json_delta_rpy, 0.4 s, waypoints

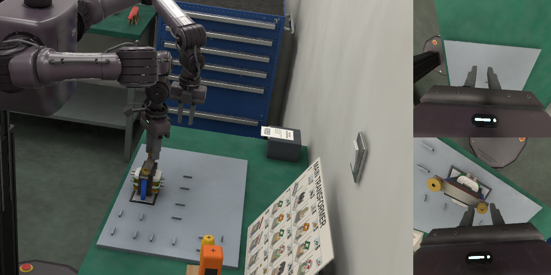R 382 58 115, 0 0 -100, -58 82 0, 36. L 450 247 147, 0 0 -100, 100 1 0, 24. Base. Camera 618 -1462 975, -5 89 -46, 99 11 12

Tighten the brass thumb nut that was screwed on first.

{"right": {"position": {"x": 0.2, "y": -3.8, "z": 33.1}, "rotation": {"roll": -0.1, "pitch": 0.1, "yaw": 12.3}}}
